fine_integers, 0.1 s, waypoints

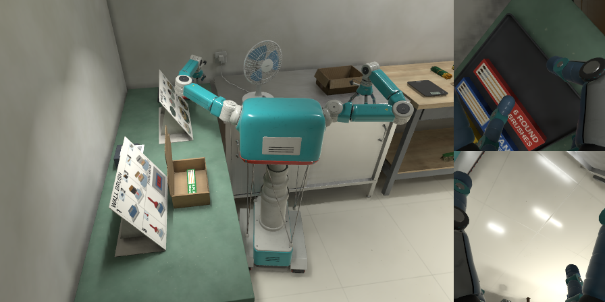R 233 -467 135, 2 0 -100, 0 -100 0, 126, tips 0 -73 123, 94 0 110, 0 72 123, -94 0 110. L 617 532 102, 54 9 -83, 19 -98 1, 50, tips 0 31 123, 96 0 108, 0 -32 123, -91 0 113. Base. Camera -1435 160 1045, 79 7 -60, 7 -100 -2
23250,-46744,13513,31367,-53,287,12610,0,-7266,12317,9449,0,11012,0,7245,12325,-9440,0,11022,61664,53168,10194,-29555,-2911,-8900,4961,0,3135,12281,9600,0,10848,0,-3166,12289,-9104,0,11299,0,0,0

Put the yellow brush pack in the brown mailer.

23225,-46755,13514,31348,-53,242,12610,0,-7253,12323,9736,0,10726,0,7235,12329,-9607,0,10869,61875,54277,9132,-29551,-2904,-8925,4863,0,3074,12278,9578,0,10866,0,-3149,12283,-9557,0,10883,0,1,-1
